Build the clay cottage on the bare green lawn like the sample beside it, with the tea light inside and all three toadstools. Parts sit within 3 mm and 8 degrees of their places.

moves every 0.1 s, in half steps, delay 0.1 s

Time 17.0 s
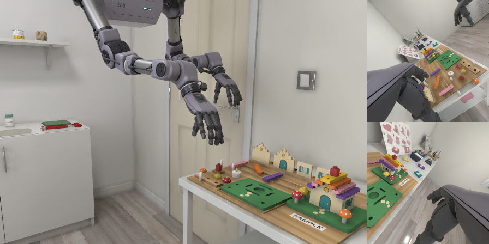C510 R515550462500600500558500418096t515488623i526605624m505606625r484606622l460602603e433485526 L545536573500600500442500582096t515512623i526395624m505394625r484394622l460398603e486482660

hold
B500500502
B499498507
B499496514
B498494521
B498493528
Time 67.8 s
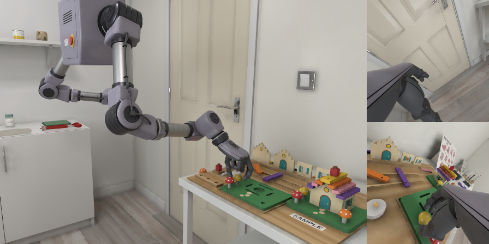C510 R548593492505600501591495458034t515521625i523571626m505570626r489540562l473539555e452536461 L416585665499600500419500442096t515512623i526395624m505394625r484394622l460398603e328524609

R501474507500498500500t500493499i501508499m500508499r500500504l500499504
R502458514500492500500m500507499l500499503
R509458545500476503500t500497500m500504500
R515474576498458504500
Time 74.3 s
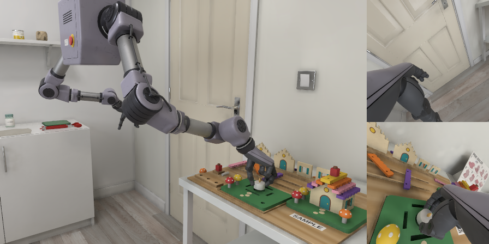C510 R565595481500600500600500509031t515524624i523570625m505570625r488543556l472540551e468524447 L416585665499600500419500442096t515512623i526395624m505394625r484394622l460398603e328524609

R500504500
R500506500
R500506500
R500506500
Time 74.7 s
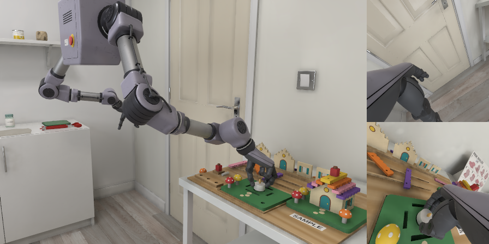C510 R565596481500600500600500509031t515524624i523570625m505570625r488543556l472540551e468524448 L416585665499600500419500442096t515512623i526395624m505394625r484394622l460398603e328524609

R500506500
R500508500
R500508500
R500508500
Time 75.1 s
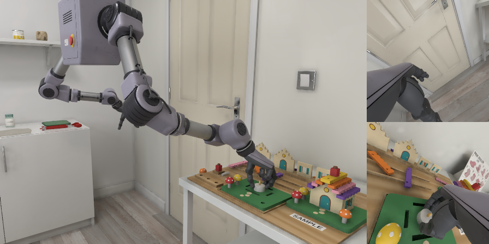C510 R565598481500600500600500509031t515524624i523570625m505570625r488543556l472540551e468525449 L416585665499600500419500442096t515512623i526395624m505394625r484394622l460398603e328524609

R500506500
R500504500
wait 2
R500500500t500506499i500497499m500497499
Rt500501500i500500501m500500501
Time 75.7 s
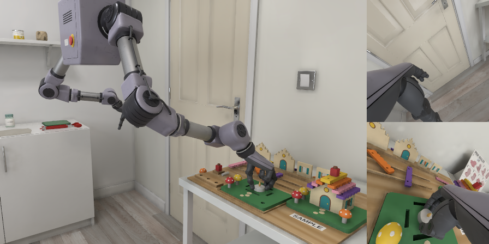C510 R565599481500600500600500509031t515524624i523570625m505570625r488543556l472540551e468526450 L416585665499600500419500442096t515512623i526395624m505394625r484394622l460398603e328524609

R500498500t500499500i500501500m500501500
hold
Rt500499500i500501500m500501500
Ri500501500m500501500
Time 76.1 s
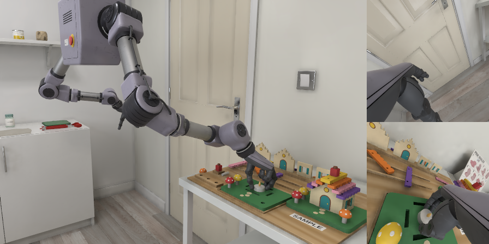C510 R565599481500600500600500509034t515522624i523571625m505572626r488543556l472540551e468526449 L416585665499600500419500442096t515512623i526395624m505394625r484394622l460398603e328524609

Rt500495500i500505500m500505500
Rt500494500i501506500m500506500r500498505l500499504
Rr500499505l501497505
Rr500499505l501498506
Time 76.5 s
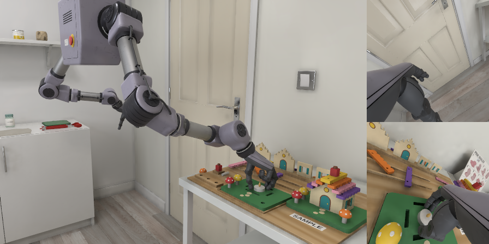C510 R565599481500600500600500509045t515517624i523577626m505577626r488541559l472539553e468526449 L416585665499600500419500442096t515512623i526395624m505394625r484394622l460398603e328524609

Rr500499505l500499505
R500496500r500499505
R500490500l500500502
R500472500
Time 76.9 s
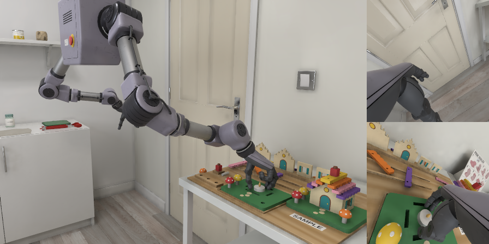C510 R565598481500600500600500509047t515516624i523578626m505578626r489540565l473538559e468525449 L416585665499600500419500442096t515512623i526395624m505394625r484394622l460398603e328524609

R500450500
R500450500
R500468500
R498488501
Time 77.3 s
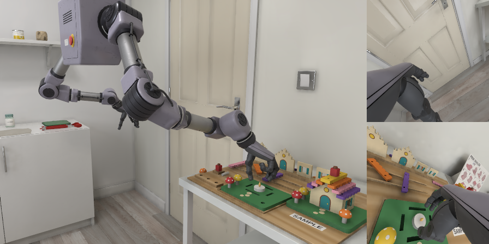C510 R565590481500600500600500509047t515516624i523578626m505578626r489540566l473538559e469520443 L416585665499600500419500442096t515512623i526395624m505394625r484394622l460398603e328524609

hold
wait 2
Rt500498500i500502500m500498499
Rt500492501i501510501m500485491
Rt500482501i502519501m500474477
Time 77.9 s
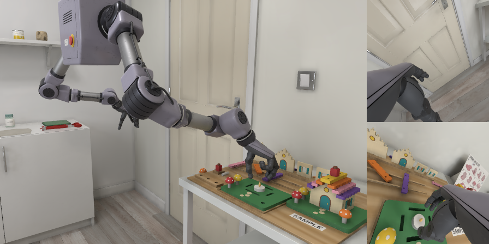C510 R565589481500600500600500509047t515515624i523578626m505578626r489540566l473538559e470519442 L416585665499600500419500442096t515512623i526395624m505394625r484394622l460398603e328524609

Rt501477499i502520500m500471460
Rt501481497i502516497m500482460
Ri501508498m500493478
Rm500498493
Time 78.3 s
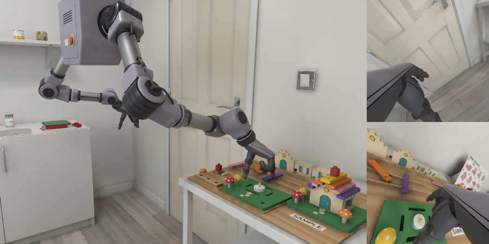C510 R565589481500600500600500509066t515492624i525601626m505545584r489540566l473538559e470519442 L416585665499600500419500442096t515512623i526395624m505394625r484394622l460398603e328524609

Rm500500497
Rt500504501i500497501
R498498501t500510502i500493501
R496498508t500513502i499491501m500500499
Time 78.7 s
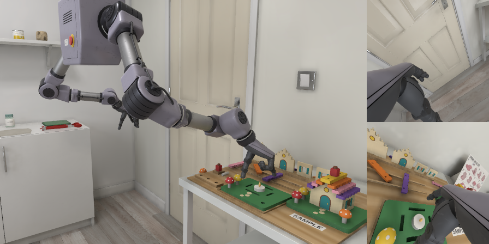C510 R565589481500600500600500509068t515490623i526603625m505544575r489540566l473538559e469519442 L416585665499600500419500442096t515512623i526395624m505394625r484394622l460398603e328524609

R487498524506494500500t500513499i499490500
R475500548510488502500t500511493i499491498
R461498572514478504500t500510489i499490493
R451498591519470507500i500490489
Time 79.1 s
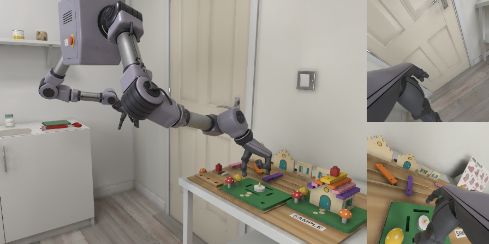C510 R561588488499600504599500515044t516507620i524589625m505544574r489540566l473538559e467521443 L416585665499600500419500442096t515512623i526395624m505394625r484394622l460398603e328524609

R448496599523464509500t500504493i500496493
R447498602526462512500t500503495i500496493
R449504604524462513500t500502500i500498500
R450514602523466515500t500500499i500500499
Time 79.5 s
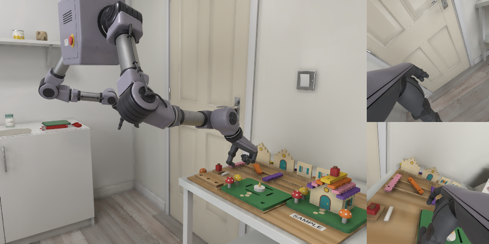C510 R551588505491598517593502536034t516513611i524581615m505544574r489540566l473538559e465523445 L416585665499600500419500442096t515512623i526395624m505394625r484394622l460398603e328524609

R461528580517472511500t499500500i500500499
R476544552512480508500t500504499i500496498m500500499r500500499
R490540522507490505500t500507499i499493498m500500497r500500497l500500498
R496526508t500500499i500500498m500500501r500500501l500500501
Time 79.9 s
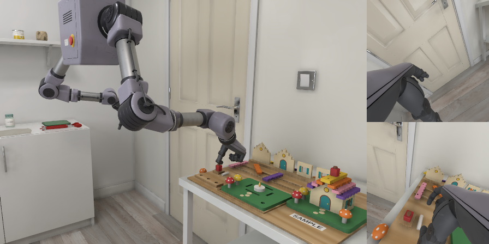C510 R542593522479595525584504554032t515514611i524579613m505544574r489540566l473538559e463531456 L416585666499600501419500442096t515512623i526395624m505394625r484394622l460398603e328524609

R500510500t500499500i500501500m500500501r500500501l500500501
Rt500496499i500503499r500500502
hold
hold
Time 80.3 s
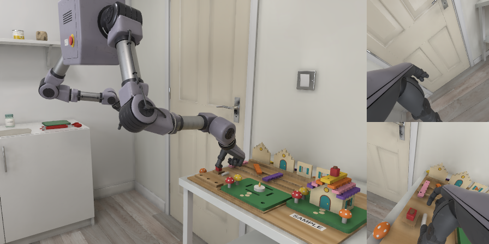C510 R542597523478594526583504555030t515515610i524578611m505544574r489540566l473538560e463532458 L416585665499600500419500442096t515512623i526395624m505394625r484394622l460398603e328524609

hold
R500510500502500499500
R500520500503498497500
R500532500
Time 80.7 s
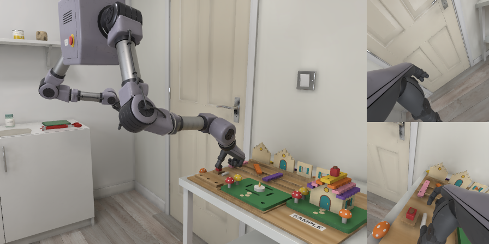C510 R542599523479594527583503556031t515514609i524578611m505544574r489540566l473538560e463533459 L416585665499600500419500442096t515512623i526395624m505394625r484394622l460398603e328524609

R503536497
R502532499
R500526500
R497518503
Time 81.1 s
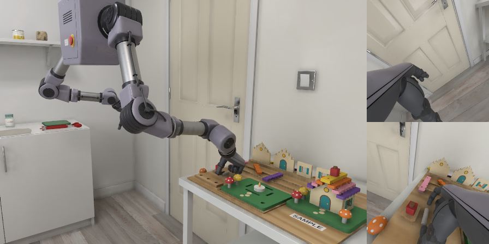C510 R542604523479594527583502556031t515514609i524578611m505544574r489540566l473538560e463534461 L416585665499600500419500442096t515512623i526395624m505394625r484394622l460398603e328524609

R498510501
R500504503
hold
hold
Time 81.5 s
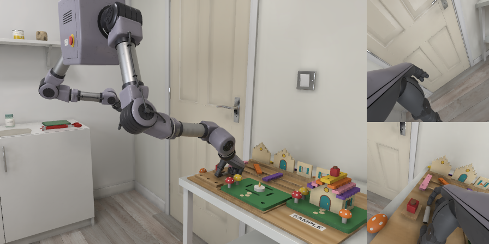C510 R542606523479594527583503556032t516514609i524578611m505544574r489540566l473538560e463535463 L416585665499600500419500442096t515512623i526395624m505394625r484394622l460398603e328524609

Rt500503500i500498499
Rt500506499i500495499
R500500500t499509499i499492499
R500500500t499511500i499490500
Rt500504500i500495500
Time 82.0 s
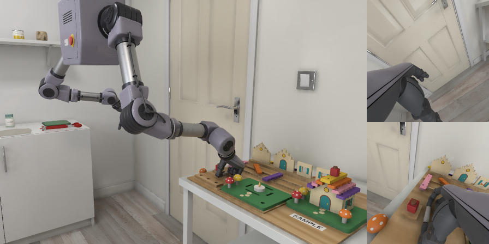C510 R542606523479594527583503556022t515521608i523572610m505544574r489540566l473538560e463535463 L416585665499600500419500442096t515512623i526395624m505394625r484394622l460398603e328524609

Rt501498500i500499499
Rt501501499i500497498m500500498r500500498l500500498
Rm500500497r500500497
Rt500505499i499496499m500500497r500500497l500500497
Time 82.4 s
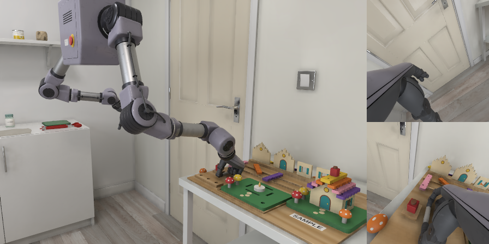C510 R542606523479594527583502556021t516521608i523570609m505544573r489540565l473538559e463535463 L416585665499600500419500442096t515512623i526395624m505394625r484394622l460398603e328524609

Rm500500497r500500497
Ri500495499m500500497r500500497l500500498
Rm500500497r500500497l500500498
Rm500500497r500500497l500500498
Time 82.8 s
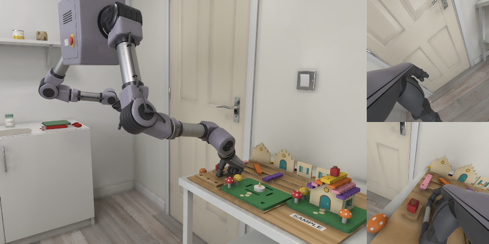C510 R542606523479594527583502556020t515521608i523570610m505544569r489540561l473538556e463535463 L416585665499600500419500442096t515512623i526395624m505394625r484394622l460398603e328524609

hold
R500494500m500500497r500501498l500501498
R502486499
R508466488500506500500
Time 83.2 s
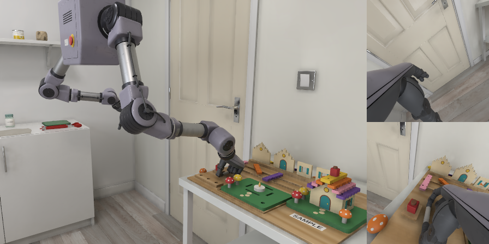C510 R542605523479594527583502556020t515521608i523569610m505544565r488541558l473538553e463535462 L416585665499600500419500442096t515512623i526395624m505394625r484394622l460398603e328524609

R516452473498510501500
R522476461497512503500m500501500r500501499l500501499
R523508459497512503500
R515524474500510503500
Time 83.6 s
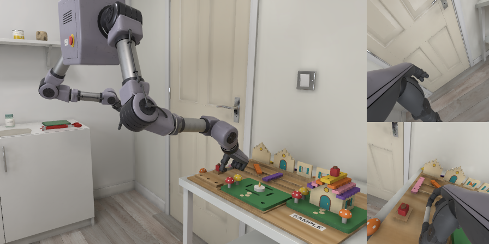C510 R545600517480594527586504550020t515521608i523569610m505544565r488542557l472539552e464531456 L416585665499600500419500442096t515512623i526395624m505394625r484394622l460398603e328524609

R505518490500504500500
hold
hold
hold
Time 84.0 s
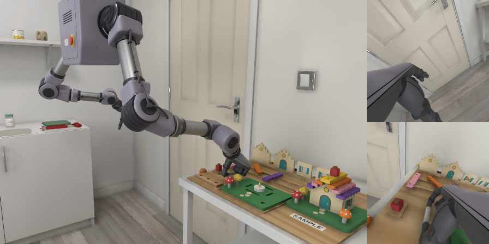C510 R547603515480594528588504548021t515521608i523569610m505545565r488542557l472539552e465531457 L416585665499600500419500442096t515512623i526395624m505394625r484394622l460398603e328524609

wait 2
R500504500
R500508500
R500510500
R502510499
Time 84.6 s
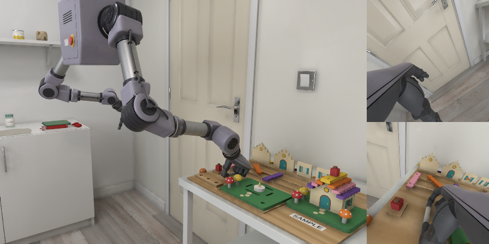C510 R547604515480594528588504548021t515521608i523569610m505545565r488542557l472539552e465532457 L416585665499600500419500442096t515512623i526395624m505394625r484394622l460398603e328524609

R502510499
R500508500
R498506501
R500504500
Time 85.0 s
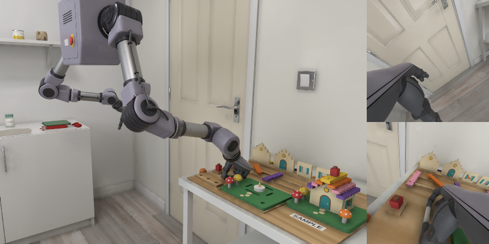C510 R547606515480594528588504548021t515521608i523569610m505545565r488542557l472539552e465532458 L416585665499600500419500442096t515512623i526395624m505394625r484394622l460398603e328524609

R500504500
R500504500
hold
hold
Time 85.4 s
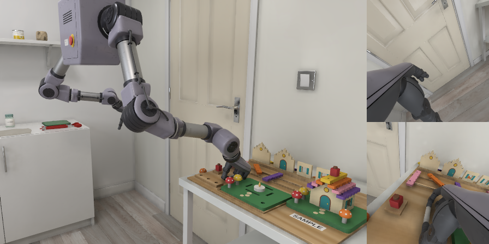C510 R547606515480594528588504548021t515521608i523569610m505545565r488542557l472539552e465532459 L416585665499600500419500442096t515512623i526395624m505394625r484394622l460398603e328524609

R500502500501500502500t501502499i500498499
Rt500500501i500499500
Rt500499500i500501500
hold
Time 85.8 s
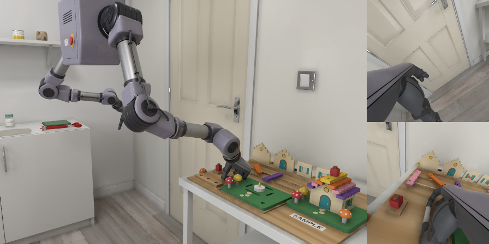C510 R547606515480594528588505548021t515521609i523570610m505545565r488542557l472539552e465532459 L416585665499600500419500442096t515512623i526395624m505394625r484394622l460398603e328524609

Rt500498500i500501500
Ri500501500
Rt500494500i501506500
Rt500494500i501507500m500499505r500499504l500499503
Rt500495500i500507500m500500506r500499505l500498505
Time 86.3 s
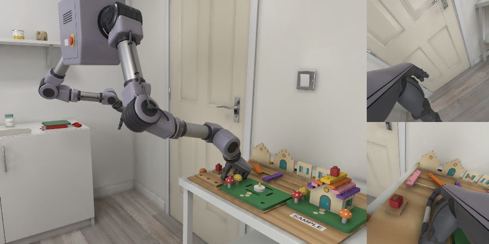C510 R547607515480594528588505548027t515517608i523574609m505545565r488542557l472539552e465532459 L416585665499600500419500442096t515512623i526395624m505394625r484394622l460398603e328524609

Ri500505500m500500506r500499505l500498505
Rm500500505r500499505l500499504
Rt501502500i500499500r500499504l500500503
Rt501505499i500495499m500499500r500500501l500501500
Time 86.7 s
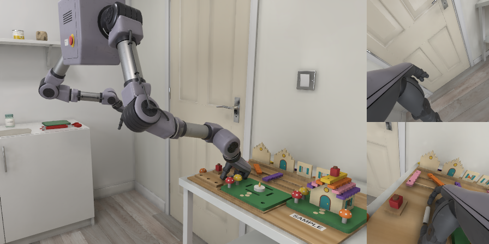C510 R547606515480594528588505548032t515514608i524579609m505544572r489541563l473537558e465532459 L416585665499600500419500442096t515512623i526395624m505394625r484394622l460398603e328524609

Rt500506499i499494499m500500497r500500497l500500498
Rm500500497
R498498501t500498500i500502501m500500502r500500502l500500502
R498494501t500497501
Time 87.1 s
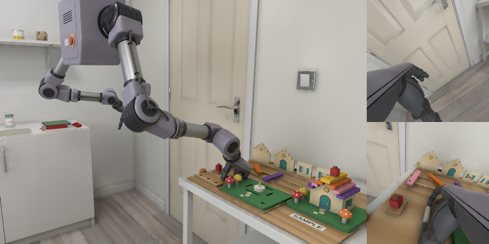C510 R547607515480594528588505548024t515520608i523574608m505544571r489540562l473537557e465532459 L416585665499600500419500442096t515512623i526395624m505394625r484394622l460398603e328524609

R500478500499500498500i500502501m500500503r500500503l500500503
R500456500497502497500l500500501
R498436501487506490500
R494422502469512482500
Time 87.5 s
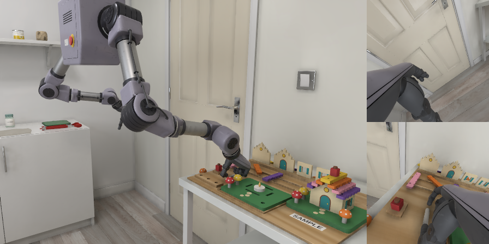C510 R547600515482595527588504547028t515517608i524576609m505543574r489540566l473538560e464531455 L416585665499600500419500442096t515512623i526395624m505394625r484394622l460398603e328524609

R492420506462516477500
R492430506466516479500
R497450503474510485500
R498470501485506492500
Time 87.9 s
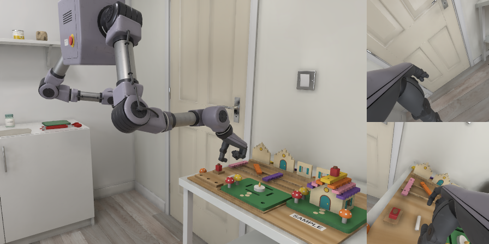C510 R546585515498600505593500537028t515517609i524576610m505544574r489540566l473538560e456534459 L416585665499600500419500442096t515512623i526395624m505394625r484394622l460398603e328524609

R500488500
R500498500497500500500
hold
R500500500500500500500
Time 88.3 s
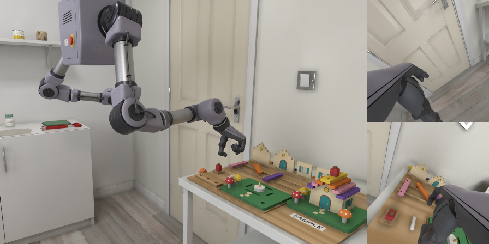C510 R546583515500600500593500536028t515517609i524576610m505544574r489540566l473538560e455535460 L416585665499600500419500442096t515512623i526395624m505394625r484394622l460398603e328524609

R500500500
hold
hold
R498504501496488498500t500505500i500497500
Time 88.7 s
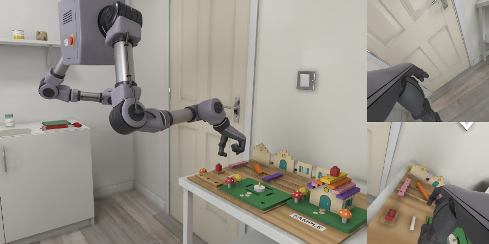C510 R546583515500600500593500536028t515517609i524576610m505544574r489540566l473538560e455535460 L416585665499600500419500442096t515512623i526395624m505394625r484394622l460398603e328524609

R498508501492474494500t500507500i499493500
R498512501487460488500
R497516503485448482500i500495500
R496516501485442479500i500495500
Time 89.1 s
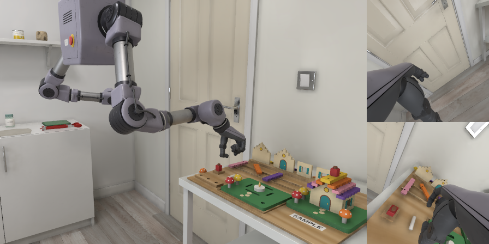C510 R546585515507600494584497555018t515523609i523570610m505544574r489540566l473538560e455534459 L416585665499600500419500442096t515512623i526395624m505394625r484394622l460398603e328524609

R494514500486440478500t500501500
R496512498488440476500t500502500
R496514498491440474500t500503500
R496514498494440474500t500501499i500498499m500500499l500500499
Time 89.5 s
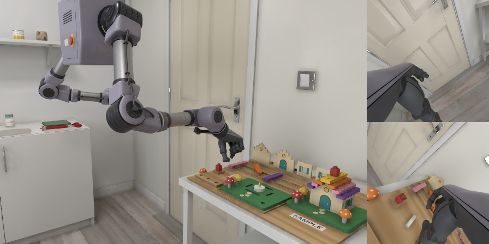C510 R546588515527596492553493585014t516525609i523565609m505544574r489540566l473538560e455531453 L416585665499600500419500442096t515512623i526395624m505394625r484394622l460398603e328524609

R496514495496440474500i500501500m500500501
R499514496501440473500i500499500m500500501
R498514494505440475500t500501501i500501501m500500501
R498514494506442476500
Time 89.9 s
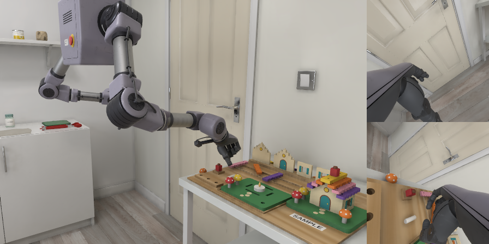C510 R546590515546589506511488599013t516526608i523565609m505543575r489540566l473538559e460524444 L416585665499600500419500442096t515512623i526395624m505394625r484394622l460398603e328524609

R498516494508444478500t500501500m500500499
R499520496509446479500
R502520496510448481500
R502516499510464487500
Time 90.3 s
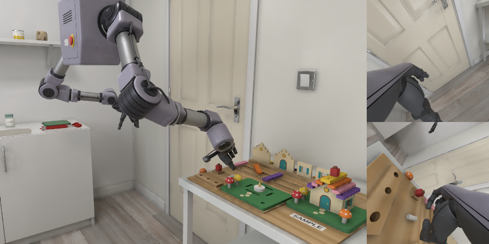C510 R546593514552581527475485596012t516527608i523565610m505544574r489540566l473538559e468518441 L416585665499600500419500442096t515512623i526395624m505394625r484394622l460398603e328524609

R500512500
R498508501
hold
hold
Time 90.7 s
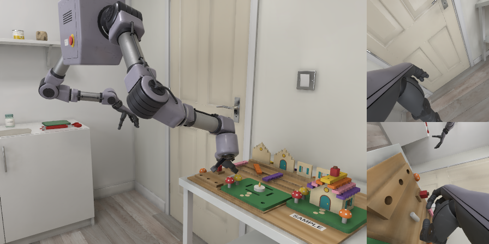C510 R546596515552576538459483590012t516527608i523565610m505544574r489540566l473538559e472519443 L416585665499600500419500442096t515512623i526395624m505394625r484394622l460398603e328524609

hold
hold
R500510500
R499520498
R496534498501498502500
